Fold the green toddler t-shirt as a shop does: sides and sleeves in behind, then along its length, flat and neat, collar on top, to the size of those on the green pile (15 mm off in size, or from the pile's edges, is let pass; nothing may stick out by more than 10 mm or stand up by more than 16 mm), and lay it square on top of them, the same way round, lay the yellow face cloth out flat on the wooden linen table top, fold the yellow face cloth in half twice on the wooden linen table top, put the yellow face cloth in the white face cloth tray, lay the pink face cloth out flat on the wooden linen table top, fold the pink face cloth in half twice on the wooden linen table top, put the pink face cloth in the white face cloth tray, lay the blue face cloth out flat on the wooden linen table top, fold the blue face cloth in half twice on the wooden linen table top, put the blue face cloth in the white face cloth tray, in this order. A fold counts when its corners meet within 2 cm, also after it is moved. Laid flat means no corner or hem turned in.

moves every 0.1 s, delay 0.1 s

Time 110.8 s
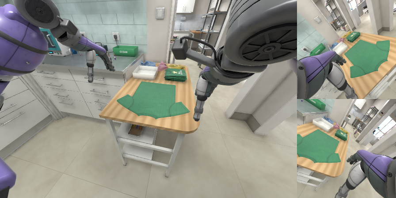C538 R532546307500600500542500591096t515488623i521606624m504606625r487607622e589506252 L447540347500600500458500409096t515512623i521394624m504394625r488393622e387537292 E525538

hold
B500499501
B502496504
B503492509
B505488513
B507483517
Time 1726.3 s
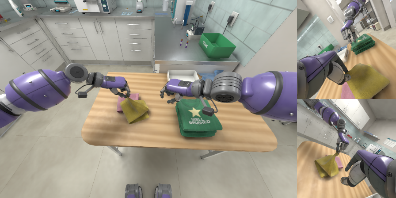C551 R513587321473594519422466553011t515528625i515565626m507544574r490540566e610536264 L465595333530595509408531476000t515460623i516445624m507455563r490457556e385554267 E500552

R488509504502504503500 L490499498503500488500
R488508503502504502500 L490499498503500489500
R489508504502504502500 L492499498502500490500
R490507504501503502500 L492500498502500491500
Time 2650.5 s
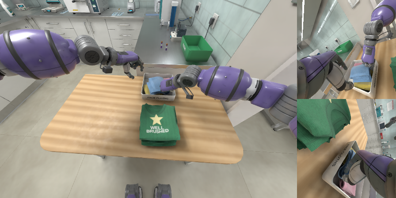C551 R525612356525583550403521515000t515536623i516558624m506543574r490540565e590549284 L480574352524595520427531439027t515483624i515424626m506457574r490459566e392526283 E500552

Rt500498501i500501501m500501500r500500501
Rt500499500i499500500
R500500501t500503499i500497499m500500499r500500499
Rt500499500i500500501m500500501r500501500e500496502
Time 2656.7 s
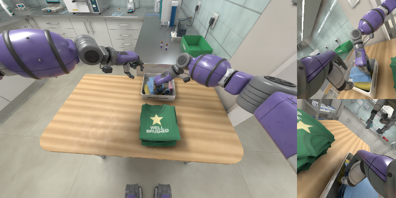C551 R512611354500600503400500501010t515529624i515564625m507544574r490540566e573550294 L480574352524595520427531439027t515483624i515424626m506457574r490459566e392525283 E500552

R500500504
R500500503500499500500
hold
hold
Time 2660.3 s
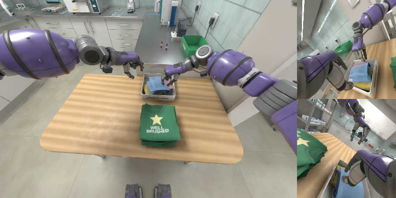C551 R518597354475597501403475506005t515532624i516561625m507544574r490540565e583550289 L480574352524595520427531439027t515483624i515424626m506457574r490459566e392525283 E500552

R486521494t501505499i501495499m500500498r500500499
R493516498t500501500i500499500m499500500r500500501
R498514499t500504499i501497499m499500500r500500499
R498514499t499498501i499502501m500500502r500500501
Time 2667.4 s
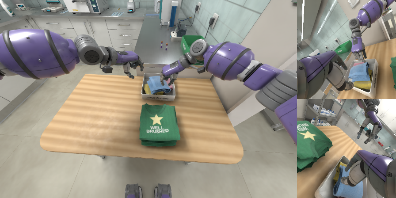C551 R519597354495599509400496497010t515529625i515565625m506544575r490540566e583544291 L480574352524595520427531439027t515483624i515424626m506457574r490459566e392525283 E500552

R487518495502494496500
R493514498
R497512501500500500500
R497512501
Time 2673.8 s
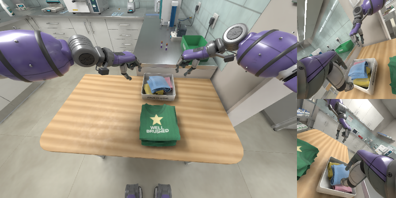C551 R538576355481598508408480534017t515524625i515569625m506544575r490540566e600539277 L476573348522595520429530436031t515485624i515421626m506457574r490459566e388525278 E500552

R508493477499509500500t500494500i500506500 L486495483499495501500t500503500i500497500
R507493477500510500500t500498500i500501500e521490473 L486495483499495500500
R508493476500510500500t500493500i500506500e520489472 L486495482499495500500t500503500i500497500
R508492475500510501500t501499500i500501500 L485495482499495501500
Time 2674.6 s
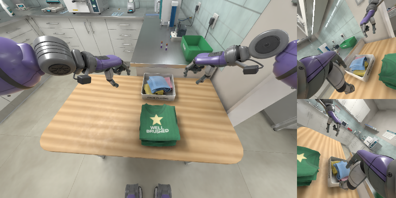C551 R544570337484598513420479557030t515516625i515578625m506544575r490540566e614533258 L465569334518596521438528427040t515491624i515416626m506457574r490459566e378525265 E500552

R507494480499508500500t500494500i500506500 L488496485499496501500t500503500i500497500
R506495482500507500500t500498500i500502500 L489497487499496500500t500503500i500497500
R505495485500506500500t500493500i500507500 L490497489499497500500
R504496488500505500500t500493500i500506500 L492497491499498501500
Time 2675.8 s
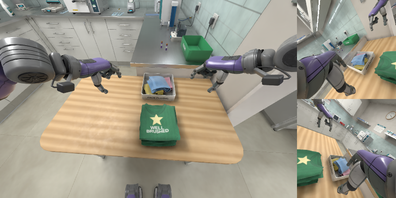C551 R548567325486598514431480570047t515504625i515589626m506544575r490540566e618529245 L458567326515597521444526421047t515495624i515411626m506457574r490459566e373525256 E500552

hold
hold
hold
hold
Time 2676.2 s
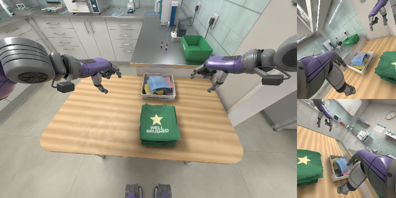C551 R548567325486598514431480570047t515504625i515589626m506544575r490540566e618529245 L458567326515597521444526421047t515495624i515411626m506457574r490459566e373525256 E500552

hold
hold
hold
hold
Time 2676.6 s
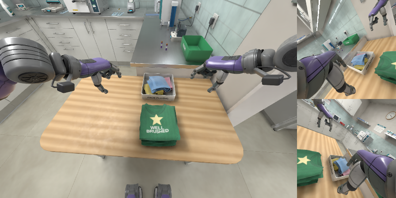C551 R548567325486598514431480570047t515504625i515589626m506544575r490540566e618529245 L458567326515597521444526421047t515495624i515411626m506457574r490459566e373525256 E500552

done
